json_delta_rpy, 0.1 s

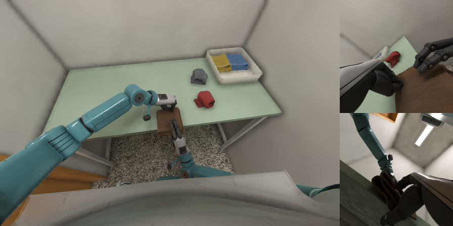R 393 -38 800, 96 25 -7, 7 2 100, 84, tips 15 -3 124, 21 96 125, 4 96 126. L 481 -42 825, 7 -19 -98, -31 93 -21, 0, tips 12 -45 122, 21 -47 124, 5 -50 126. Base. Head -5 58. Camera 136 -6 1350, 53 -5 -85, -9 -100 0

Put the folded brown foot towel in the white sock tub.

{"right": {"position": {"x": -0.9, "y": 0.1, "z": 1.2}}}
